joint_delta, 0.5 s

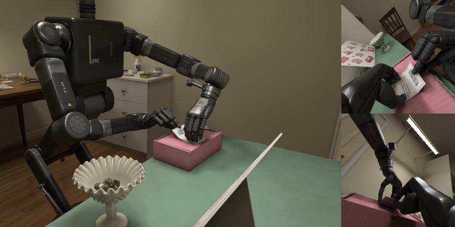R joints 33 11 -89 94 106 99 -75, 440 4 880, 93 -8 -35, 32 -22 92, 0, tips 15 40 124, 17 51 126, 6 45 62, -10 43 56, -22 41 51. L joints 70 19 -74 68 98 -67 -56, 513 -1 865, 0 -1 -100, 11 99 -1, 40, tips 15 -19 124, 21 -74 125, 4 -74 125, -12 -75 122, -28 -77 109. Torso joints 298. Base. Camera 883 -808 1209, -48 83 -29, 86 51 3

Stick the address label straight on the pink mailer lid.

R500500500501499501499507t500490500i498513500m500499506r500500503l500499504 L499498497498496501501501t499500500i501498501m500500500r500499500l500500500 B500500500
